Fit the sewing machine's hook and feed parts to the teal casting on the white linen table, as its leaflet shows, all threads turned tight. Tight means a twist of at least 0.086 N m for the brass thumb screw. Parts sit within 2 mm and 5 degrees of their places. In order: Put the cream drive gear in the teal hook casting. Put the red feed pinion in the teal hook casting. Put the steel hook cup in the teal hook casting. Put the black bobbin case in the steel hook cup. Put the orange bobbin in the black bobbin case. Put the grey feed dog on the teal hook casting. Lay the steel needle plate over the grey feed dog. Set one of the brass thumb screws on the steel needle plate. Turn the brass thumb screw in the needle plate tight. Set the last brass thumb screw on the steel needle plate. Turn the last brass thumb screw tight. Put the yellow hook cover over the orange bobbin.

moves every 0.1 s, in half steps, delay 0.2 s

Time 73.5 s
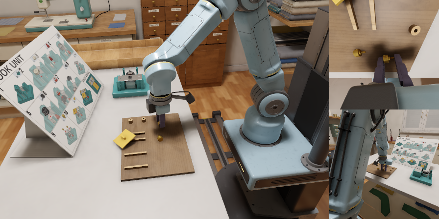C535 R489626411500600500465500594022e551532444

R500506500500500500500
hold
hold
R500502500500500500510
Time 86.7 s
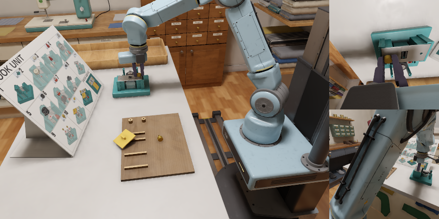C535 R469612474500600500402500480015e548537473

R502500500500502500494
R500500498500518500504
R500500498500538500500
R500500496500566500500
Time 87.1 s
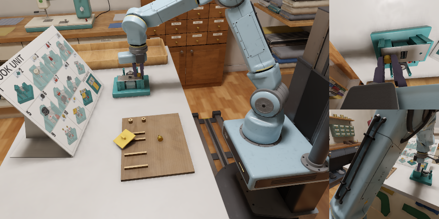C535 R469612474500600500401500486015e548537473

R500500494500590500500
R498500494500600500500
R498500494500602500500
R496500494500604500500
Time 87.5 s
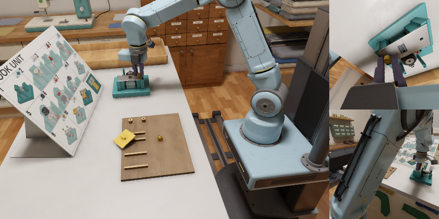C535 R469612473500600500412500547015e547536469

R496500496500604500500
R494500496500602500500
R494500498500604500500
R494500500500606500500
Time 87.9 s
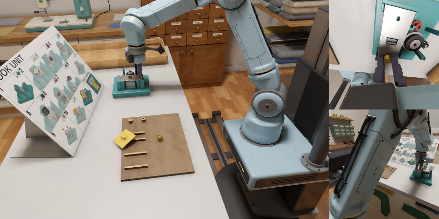C535 R468612472500600500471500596015e546536464

R494498500500604500500
R494498502500604500500
R494498502500604500500
R496498504500604500500
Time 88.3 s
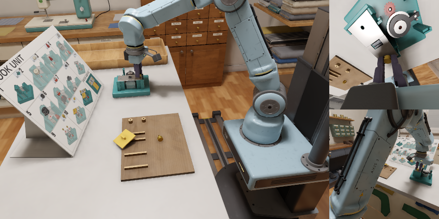C535 R466612472500600500549500587015e544536460

R496498504500606500500e494502490
R498498506500606500500
R498498506500606500500
R500498506500608500500
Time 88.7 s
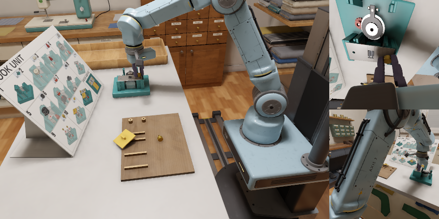C535 R465612473500600500597500526015e542537457

R502498506500608500500
R502498506500608500500
R504498506500610500500
R504498504500608500500
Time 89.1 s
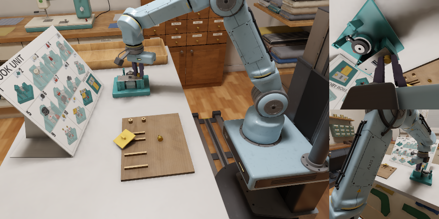C535 R466612475500600500584500446015e541537453

R506498504500608500500
R506498502500610500500
R506498500500606500500
R506498500500596500500
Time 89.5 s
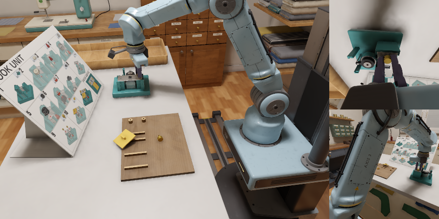C535 R467613475500600500516500401015e540537448

R504498500500570500500
R504498500500544500510e504498498
R504498504500520500509
R504498506
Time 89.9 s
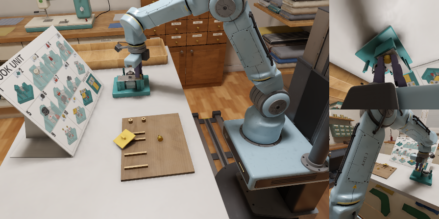C535 R468613475500600500462500408015e540537445

hold
hold
hold
R500500502
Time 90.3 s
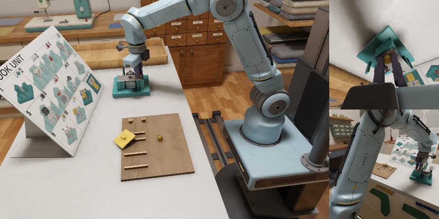C535 R468612476500600500459500409020e541537445

hold
hold
hold
R498502500500482500500
R496502500500460500500
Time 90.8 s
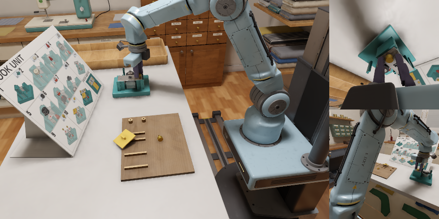C535 R468612476500600500460500409024e541537446

R494500502500432500500
R492500500500406500500
R490500498500394500500
R490500496500392500500
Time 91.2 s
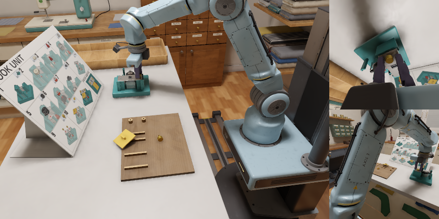C535 R467612476500600500499500400024e540537449

R492500496500392500500
R492500494500392500500
R494500490500392500500
R496500490500392500500
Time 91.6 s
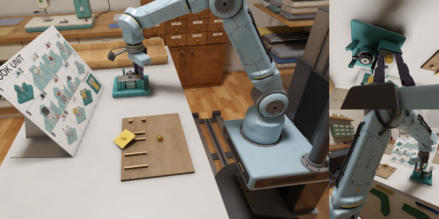C535 R465613476500600500573500432024e540537453

R498500490500392500500
R500500490500392500500
R502500490500392498500
R504500490500390498500e509498522
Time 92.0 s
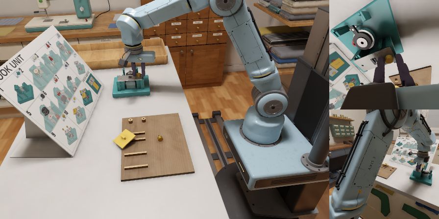C535 R465613473500600500600500508024e541537456

R506500492500392500500
R508500494500396500500
R510500494500396500500
R510500498500398500500
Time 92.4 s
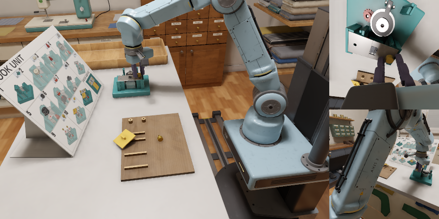C535 R466612472500600500561500579024e543537460

R510498500500396500500
R510500500500396500500
R510500502500396500500
R510500504500396500500
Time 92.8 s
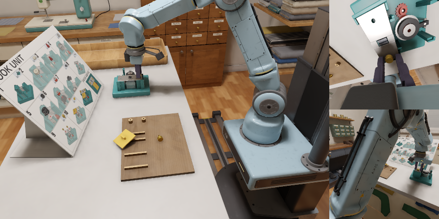C535 R468612471500600500486500599024e546536463

R508500506500396498500
R506500508500396498500e507504526
R502502510500398500500e505504530
R500500512500398500500
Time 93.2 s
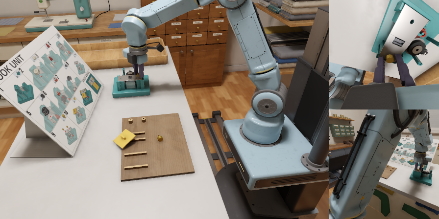C535 R470612472501600500420500559024e547536468

R498500508500410500500
R498500504498434500500
R498500502498460500487
R498500502500484500500
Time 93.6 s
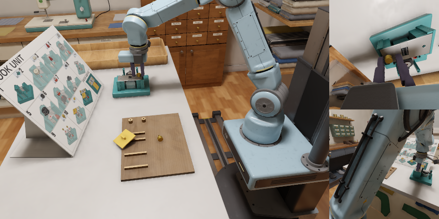C535 R470612474500600500400500492024e548537473

hold
hold
R502500500
R502500500500500500495
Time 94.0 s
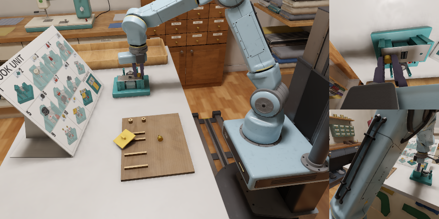C535 R469612474500600500402500480015e548537473

R502500500500500500504
hold
hold
R502500500500520500500
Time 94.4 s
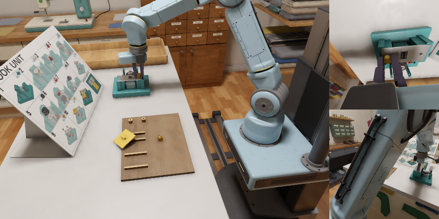C535 R469612474500600500402500480015e548537473

R502500498500542500500
R502500496500568500500
R500500494500590500500
R500500494500602500500
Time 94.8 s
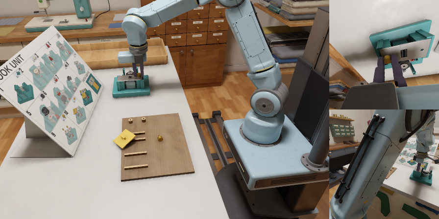C535 R469612473500600500400500509015e547537471

R498500494500606500500
R496500496500604500500
R496500496500606500500
R496500496502604500500
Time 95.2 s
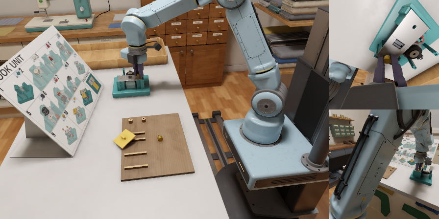C535 R468612472500600500436500577015e546536466

R494500498502604500500
R494500500500604500500
R494500500500604500500
R494500502500604500500
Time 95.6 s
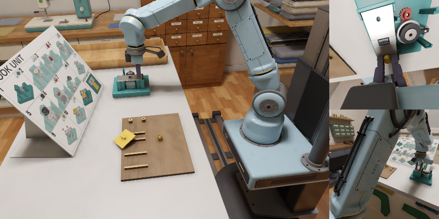C535 R467613472500600500511500599015e545536462

R496500504500604500500e494504490
R496500504500604500500
R496500506500606500500
R498500506500604500500
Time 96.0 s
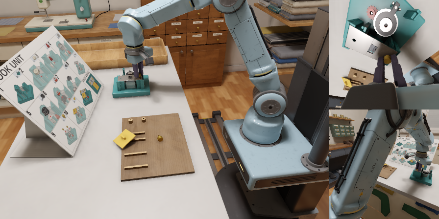C535 R466613473500600500579500562015e543537459

R500500506500606500500
R500500506500610500500
R502500506500610500500
R504500506500608500500
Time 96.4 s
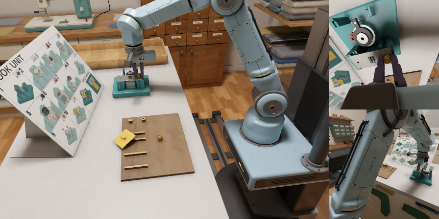C535 R465613474500600500599500485015e541537455

R504500506500608500500
R506500504500608500500
R506500504500608500500
R506500502500610500500
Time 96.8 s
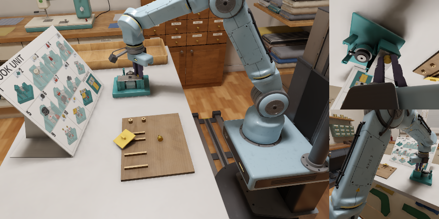C535 R466613475500600500555500417015e541537451

R508500500500608500500e502498484
R506500500500596500500
R504500500500570500500
R504500500500542500510
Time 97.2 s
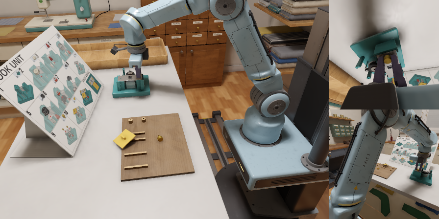C535 R468613475500600500478500402015e540537446

R504500504500520500509
R502500506
hold
hold
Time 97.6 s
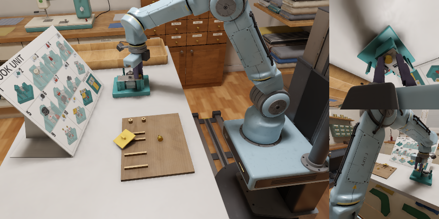C535 R468613476500600500459500409024e541537445

hold
hold
R500498500500482500500
R498498502500460500500
R494500502502430500500
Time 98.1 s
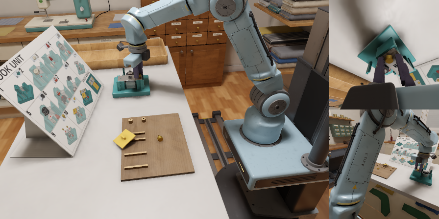C535 R468613476500600500465500406024e541537446

R490500500502406500500
R490500498500394500500
R490500498498392500500
R490500494500390500500
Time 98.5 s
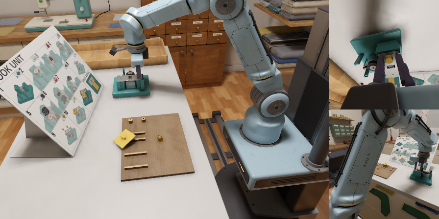C535 R467613476500600500529500404024e541537449

R492500492500390500500
R494500492500392500500
R496500492500392500500
R498500488500390498500
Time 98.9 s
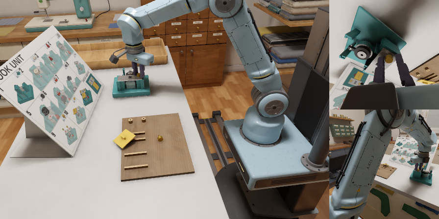C535 R465613475500600500590500457024e541537454

R500500488500390498500e507498522
R502500490500390500500e509498524
R506500492500392500500
R508500492500396500500
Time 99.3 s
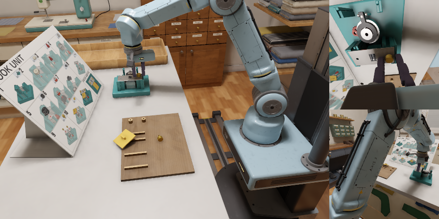C535 R465612473500600500592500539024e542537458

R508500494500396500500
R508500496500396500500
R508500496500398500500
R510500498500396500500
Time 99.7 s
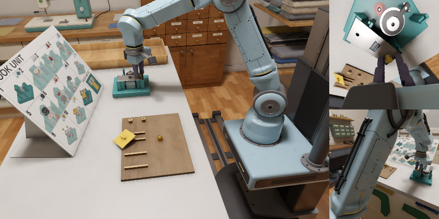C535 R466613471500600500535500594024e544537461

R510500500500396500500
R510500504500396500500
R510500506500396500500
R508500506500398500500
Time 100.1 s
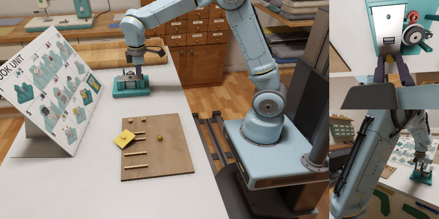C535 R469612471500600500457500590024e546536465

R506500508500396500500e507502526
R504500510500398498500e505504530
R500500510500398498500
R496500508500410500500
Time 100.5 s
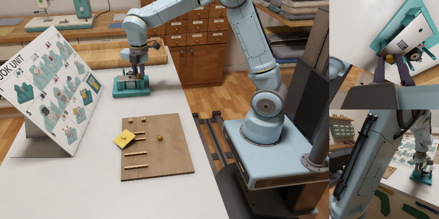C535 R470612473500600500406500534024e548536470

R498500506500434500500
R498502502500458500487
hold
R500500500
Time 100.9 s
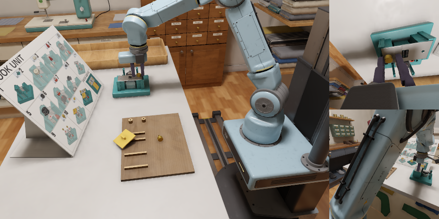C535 R470612474500600500402500482024e548537473

hold
hold
R502498502500500500494
R502498502500500500504
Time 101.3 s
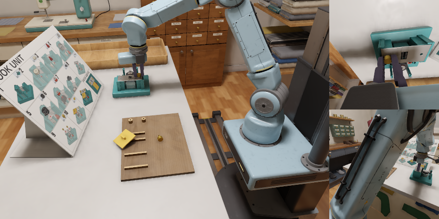C535 R469613474500600500402500480015e548537473

hold
hold
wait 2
R502498500500520500500
R502498498500542500500
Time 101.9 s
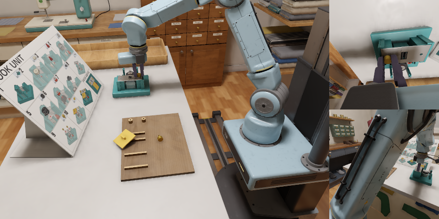C535 R469613474500600500402500480015e548537473

R502498496500568500500
R502498496500590500500
R500498494500602500500
R498498496500606500500
